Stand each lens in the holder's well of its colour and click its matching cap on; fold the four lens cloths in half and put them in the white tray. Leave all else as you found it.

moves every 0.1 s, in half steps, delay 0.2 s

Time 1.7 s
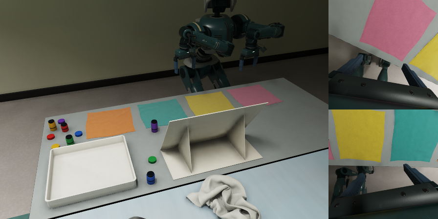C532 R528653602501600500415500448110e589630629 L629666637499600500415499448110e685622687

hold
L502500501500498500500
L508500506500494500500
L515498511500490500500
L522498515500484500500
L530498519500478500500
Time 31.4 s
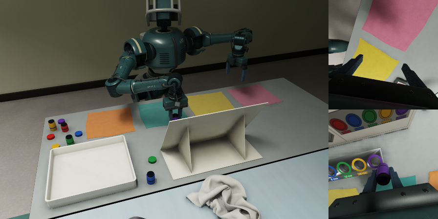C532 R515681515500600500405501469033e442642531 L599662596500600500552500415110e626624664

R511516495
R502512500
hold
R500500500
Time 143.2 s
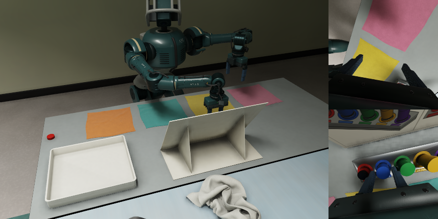C532 R562686527501600500405501469046e486639539 L599662596500600500552500415110e626623665

R484444500502500500505
R449458503e448482476
R417482505
R398496505
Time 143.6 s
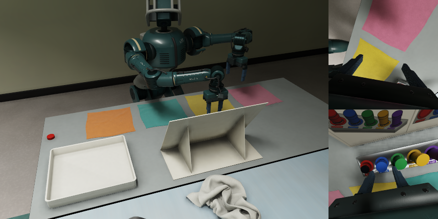C532 R557676527501600501405502469051e482634536 L600662596500600500552500415110e626623665

R394502506500500502500
R394502506
R396502504
R394502504
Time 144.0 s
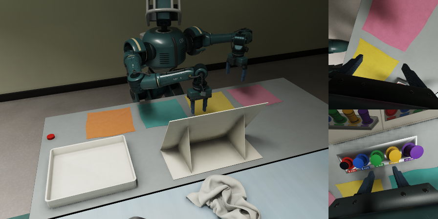C532 R535675528501600500405501469051e460637531 L599662596500600500552500415110e626623665

R394502506502500501505
R396502506e396494512
R396502504e400494519
R394500504e400496528
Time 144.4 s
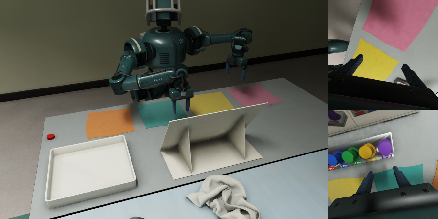C532 R513676528501600500405501469056e439637531 L599662596500600500552500415110e626623665

R396502506e402496535
R396504504e399488542
R397504501
R397502500
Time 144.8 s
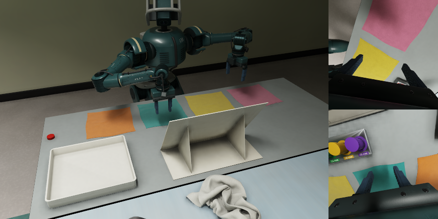C532 R491676529501600500405501469056e417636538 L599662596500600500552500415110e626623665

R396502498500500500504
R396504498
R398506495
R399506493500500502497
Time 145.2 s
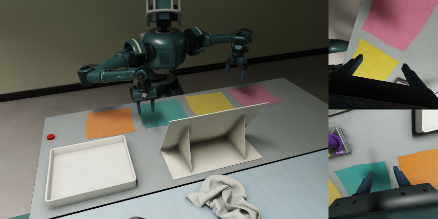C532 R469677528501600500405501469060e397633552 L599662596500600500552500415110e626624664

R397508493
R399508493
R399510491
R398510487
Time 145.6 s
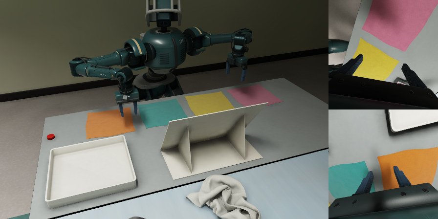C532 R448679526501600501405501469057e385627568 L599662596500600500552500415110e626624664

R399510484
R397512485498500500500
R397512485
R397512485
